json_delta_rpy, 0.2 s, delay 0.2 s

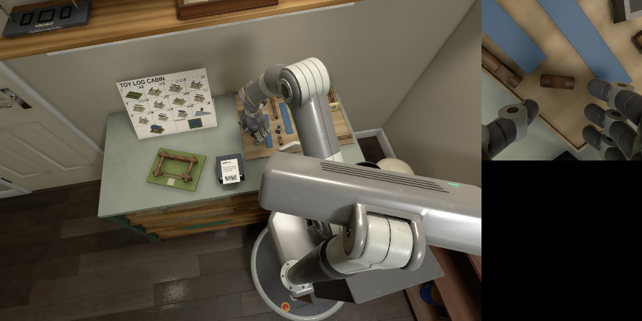R 583 100 73, 0 0 -100, -81 -59 0, 50, tips 0 -38 176, 30 36 178, 0 36 178, -30 36 178. Base. Camera -70 266 1137, 45 -6 -89, -27 -96 -7

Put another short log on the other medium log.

{"arm": {"position": {"x": 1.4, "y": -1.1, "z": 1.1}, "rotation": {"roll": 0.0, "pitch": 0.0, "yaw": 13.5}}}
